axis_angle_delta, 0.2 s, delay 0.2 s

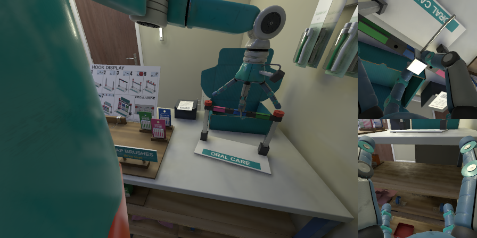R 301 -62 815, 48 88 5, 62 -30 -73, 126, tips 0 -73 123, 72 0 123, 0 72 123, -72 0 123. L 524 304 1049, -1 1 -100, -90 -44 1, 19, tips 0 16 124, 96 0 109, 0 -16 123, -97 0 108. Base. Head 57 30. Camera 125 76 1226, 47 73 -50, 84 -54 0

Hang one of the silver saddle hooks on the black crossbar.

right position: 0.0 0.0 0.0; index: 0.0 0.0 0.0; middle: 0.0 0.0 0.0
left position: 0.5 0.6 -1.4; rotation: -0.02 0.02 -1.00 0.5; gripper: 1.5; thumb: 0.0 -0.2 -0.1; index: 0.0 0.0 0.0; middle: 0.0 0.2 -0.1; ring: -0.2 0.0 -0.1
base: 0.0 0.0 0.0
head: -0.1 0.0
